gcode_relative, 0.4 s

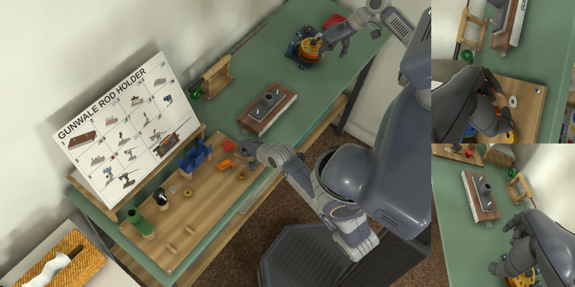R 403 -420 174, 0 0 -100, 71 70 0, 42, tips 15 8 125, 15 86 126, 6 43 75, -10 40 66, -21 39 60. L 415 45 23, 26 27 -93, -76 65 -3, 16, tips 17 -25 106, 17 -69 108, 6 -43 74, -10 -41 66, -22 -39 59. Base. Camera 22 683 1252, 35 -42 -83, -77 -64 0

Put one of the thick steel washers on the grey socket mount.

T1 G91 G1 X0.0 Y0.0 Z0.0 A0.0 B0.0 C0.0 S42.1
T2 G91 G1 X3.9 Y3.9 Z-26.2 A0.1 B0.1 C0.1 S16.5
